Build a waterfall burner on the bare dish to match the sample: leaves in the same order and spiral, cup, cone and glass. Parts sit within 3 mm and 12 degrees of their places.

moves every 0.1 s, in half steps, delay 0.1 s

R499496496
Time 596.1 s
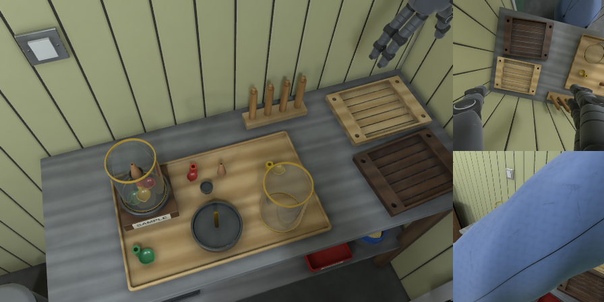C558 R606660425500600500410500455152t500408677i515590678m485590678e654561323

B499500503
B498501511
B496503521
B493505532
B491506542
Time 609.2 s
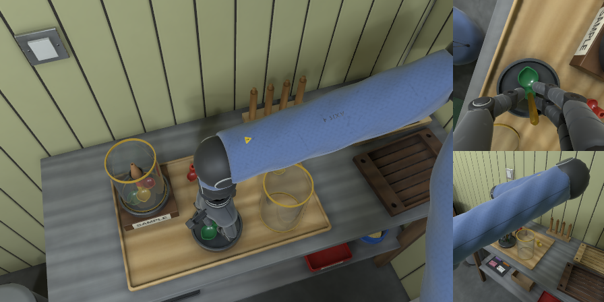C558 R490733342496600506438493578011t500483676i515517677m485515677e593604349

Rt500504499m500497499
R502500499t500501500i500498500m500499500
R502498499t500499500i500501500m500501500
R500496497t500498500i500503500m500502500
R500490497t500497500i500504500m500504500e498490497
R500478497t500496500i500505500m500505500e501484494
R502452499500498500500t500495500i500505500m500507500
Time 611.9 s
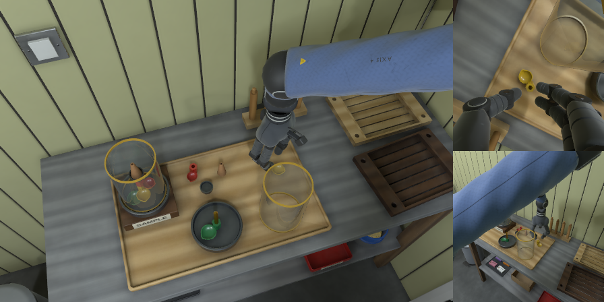C558 R528727388501600500428500431026t500475676i515524678m485524678e603578333

R500500497
hold
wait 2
R500504497501500502500
R500514497
R499528498
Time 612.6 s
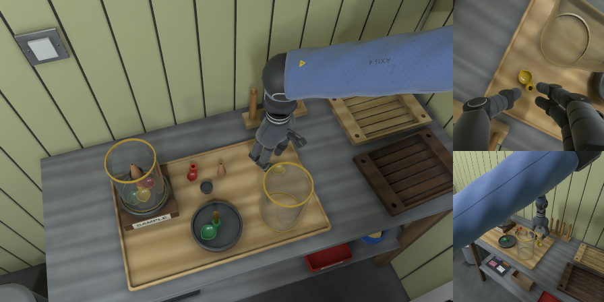C558 R528728388500600500427501431026t500475676i515524678m485524678e603580334

R499538498498498501500t500503501i500497501m500497500
R499536498t500501500i500499500m500497499
R500524497t500502500i500498500
R502508496503500500500t500502499i500498499m500497499
Rt500505498i500496499m500496499
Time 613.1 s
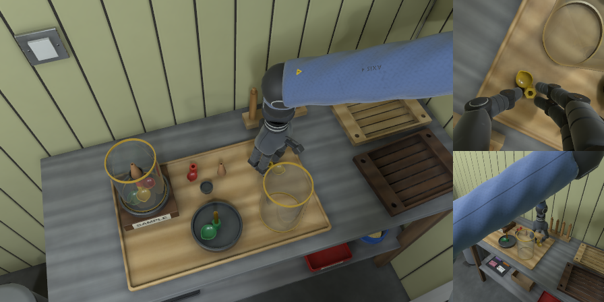C558 R527737389500600500428500431022t500477676i515522678m485521678e602584337

Rt500501500i500499500m500500501
Rt500502500i500498500m500499500
Rt500502502i500497501m500497501
Rt500503501m500495500
Rt500504500i500496500
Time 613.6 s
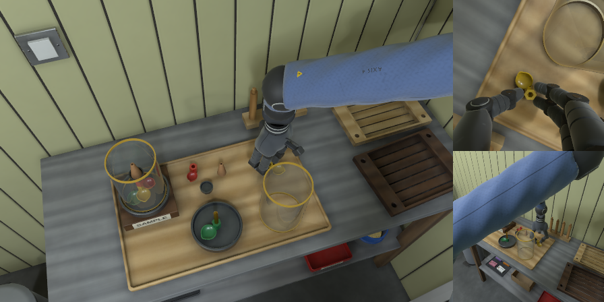C558 R527737388500600500428500431016t500480677i515519678m485519678e602584337

Rt500501500i500499500m500499500
Rt500504498i500498499m500498499
Rt500507497i500496498m500495498
Rt500508497i500494498m500494498
Rm500494498
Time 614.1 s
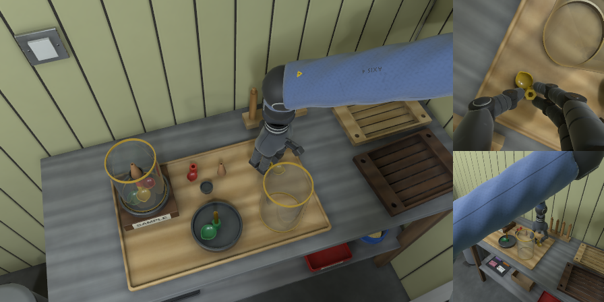C558 R527737388500600500428500431013t500482676i515517678m485517678e602584337

hold
hold
R502486499
R500472497
R494450492500504500500
R483434485500510500500
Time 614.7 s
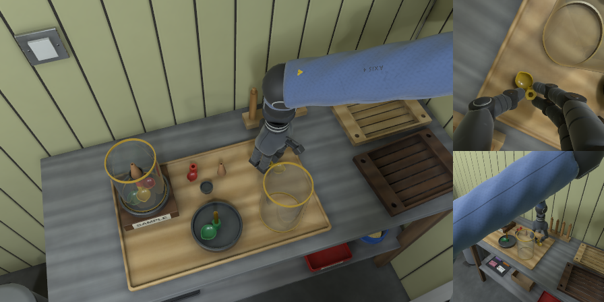C558 R527733388500600501428500431013t500482676i515517678m485517678e603582335

R458426472500526500500
R434430457500542500500
R415436442499554498500
R409444431499560498500e475514519
R415450419498562501500e473514518
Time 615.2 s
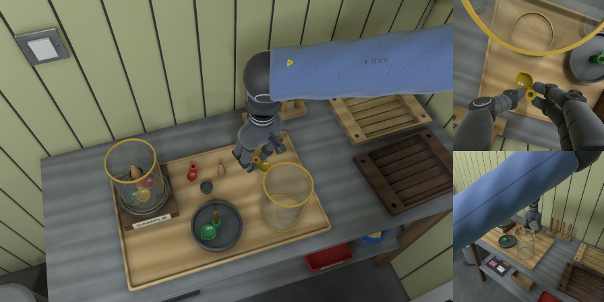C558 R512716379500600501409500458013t500482676i515517678m485517678e601580335

R424450410498564501500
R440450402498562501500
R449454398498558501500
R460464402498546501500
R469478413497532500500e482506509
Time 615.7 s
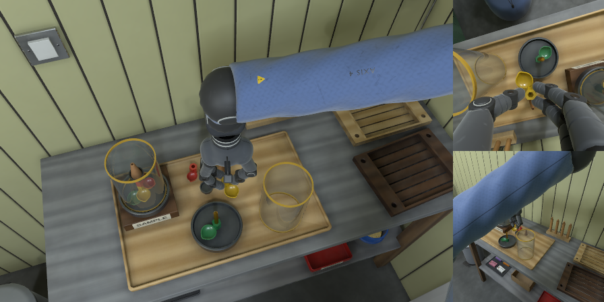C558 R495704355499600501401499512013t500482676i515517678m485517678e598581337

R479500436497518500500
R487518460497508500500
R495524481
R500516493
R501506494
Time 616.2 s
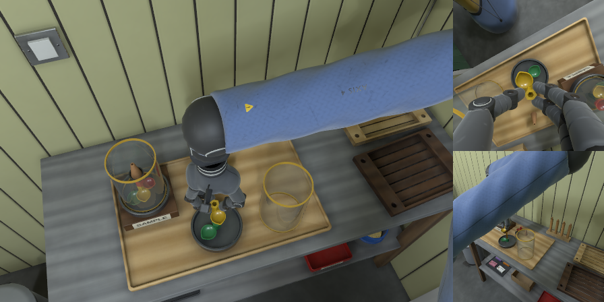C558 R491707343500600500403500523013t500482676i515517678m485517678e594584339

hold
hold
hold
R502498499
hold
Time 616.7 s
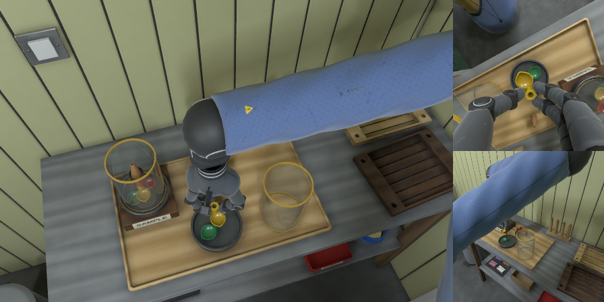C558 R491707343500600499403500523013t500482676i515517678m485517678e594584340

hold
hold
R502502499501500502500
R503510500502502503500
R504516499
R503516498501500502500
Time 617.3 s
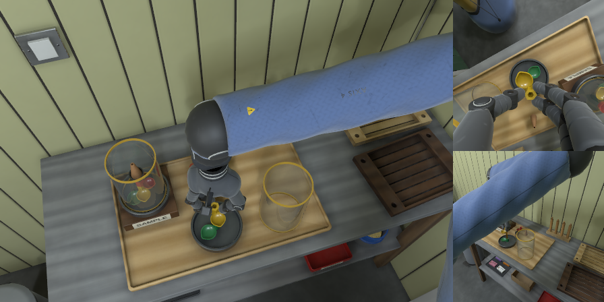C558 R491710343499600500403499524013t500482676i515517678m485517678e595586340

R502518499
R502522499
R502534499
R502546499i500494498m500493498
R502552499
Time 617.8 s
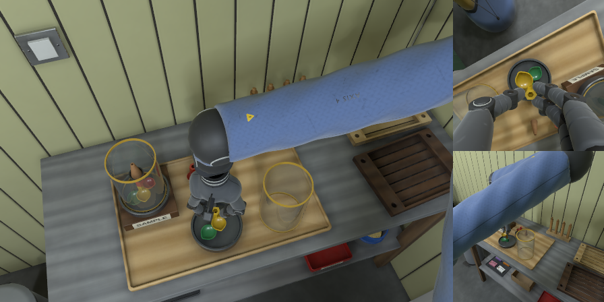C558 R491718343499600500403499524012t500482676i515517678m485517678e594591343

R502546499
R502534499
R500520497
hold
hold
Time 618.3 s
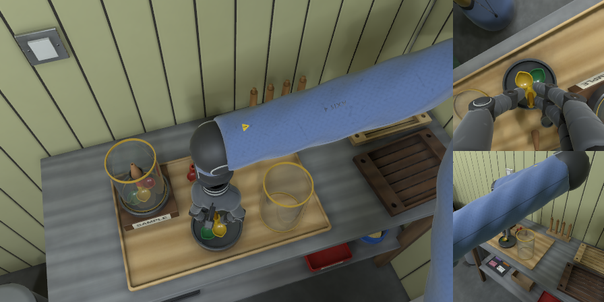C558 R491727343498600500403498524012t500482676i515517678m485516678e592596346

R502498499
hold
Rt500505498i500496498m500496498
R502496499t500502499i500499499m500499499
Rt500499500i500501500m500501500
R502494499t500498500i500502500m500502500
R500492497t500497500i500503500m500503500
R500486497t500496500i500504500m500504500
R500476497t500495500i500505500m500505500
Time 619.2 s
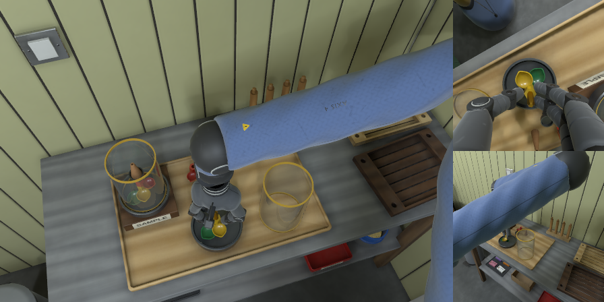C558 R491726343498600500403498524019t500478677i515520678m485520678e592596346

R500454500500502500500i500503500e505474486
R496436508500504500500t500498500
R487432530499512498500
R475444557500518497500
R466472584499526496500
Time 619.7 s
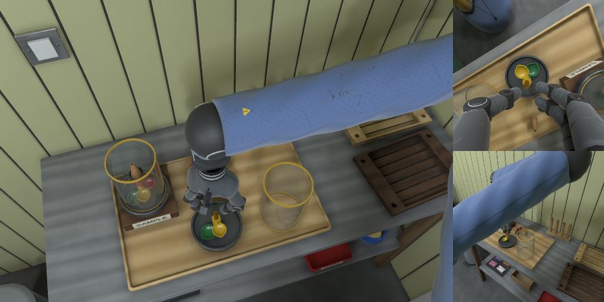C558 R488712350499600500405499531026t500475677i515523678m485523678e592589343

R458496600498530494500e437512520
R460514596498530494500e433522524
R464520585499528496500e442540529
R468524577500524497500e446544529
R470528576502522499500
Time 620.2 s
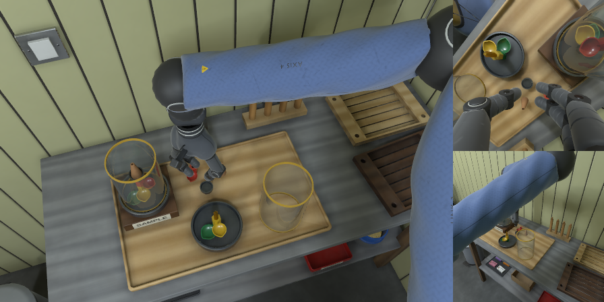C558 R478716374504600497416505554026t500475677i515523678m485523678e576595349

R471534570502518499500
R479540551502512499500
R487538530503506500500
R496528511
R501516502
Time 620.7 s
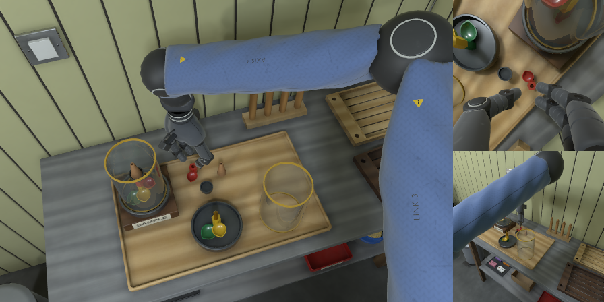C558 R474726386505600496422506562026t500475677i515523678m485523678e566600352

hold
R502500496
R500498497
hold
hold
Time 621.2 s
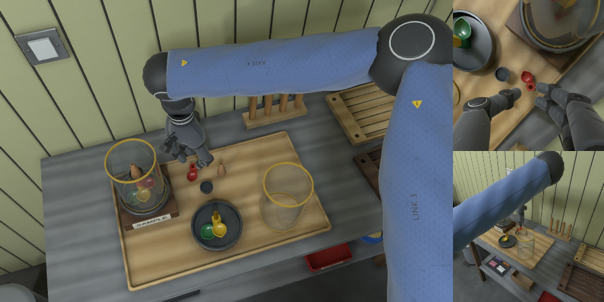C558 R473727386504600497422505562026t500475677i515523678m485523678e566601352

hold
R502506496
R499516496
R499532496499498498500
R499540496t500503500i500497500m500497500
R500538497t500503499i500498499m500498499
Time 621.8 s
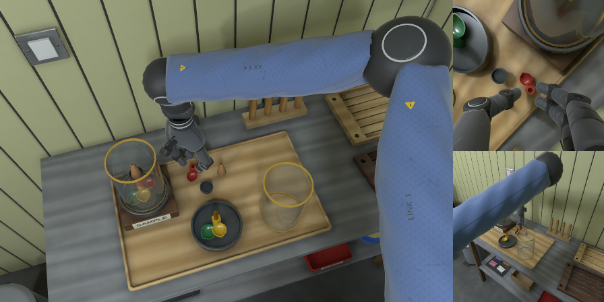C558 R473733386506600496421507561025t500475677i515523678m485523678e564603353

R500524497t500503500i500498500m500497500
R503508498t500502500i500499500
Rt500501501
Rt500502500i500499500m500498500
R500496497t500504500i500497500m500496500
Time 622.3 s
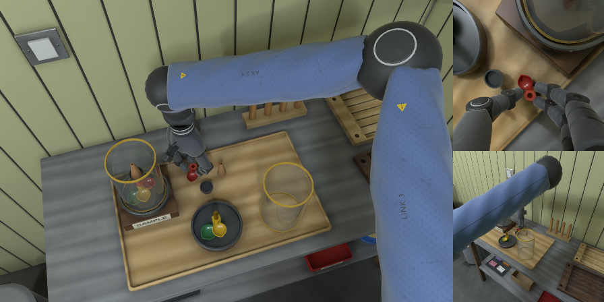C558 R473737386505600496421506561019t500479677i515521678m485520678e564605354

Rt500506500i500496501m500495500
Rm500495500
Rt500499500i500496500m500501500
Ri500494499
Rt500503499i500499499m500498499
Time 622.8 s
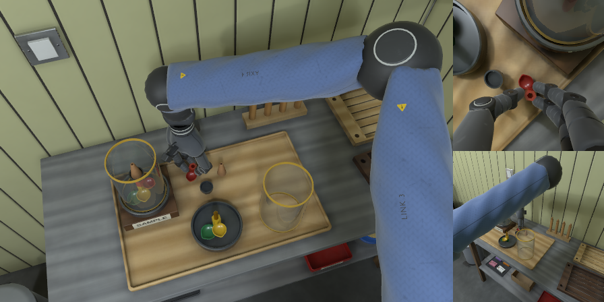C558 R473737386505600496421506561015t500480677i515515678m485519678e564605354

Rt500507498i500498499m500495499
Rt500510497i500499499m500493498
Ri500497499
Rt500507498
Rm500493498
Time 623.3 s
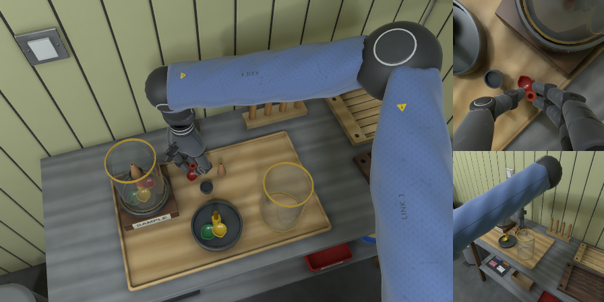C558 R473737386505600496421506561012t500483677i515516678m485519679e564605354

hold
hold
R502484499
R502470496500498500500
R506448488500490500500
R511432474500476500500e513462485
